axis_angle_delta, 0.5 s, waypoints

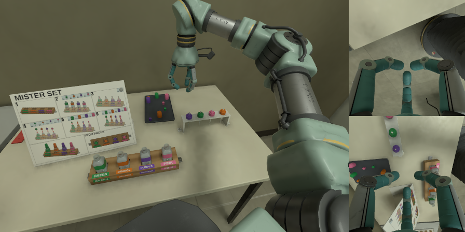R 533 -353 284, 0 0 -100, -54 84 0, 35, tips 0 -26 146, 22 13 146, -22 13 146. L 398 287 206, 0 0 -100, -19 -98 0, 15, tips 0 16 132, 14 -8 132, -14 -8 132. Base. Camera 99 -44 574, 66 -40 -64, -52 -86 0

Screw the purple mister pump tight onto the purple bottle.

right position: 1.1 -2.7 -3.2; rotation: 0.00 0.00 1.00 41.9; gripper: 5.4; thumb: 0.0 -0.9 0.0; index: 0.8 0.5 0.0; middle: -0.8 0.5 0.0
left position: 0.0 0.0 0.0; gripper: 1.6; thumb: 0.0 0.0 0.0; index: 0.0 0.0 0.0; middle: 0.0 0.0 0.0
base: 0.0 0.0 0.0
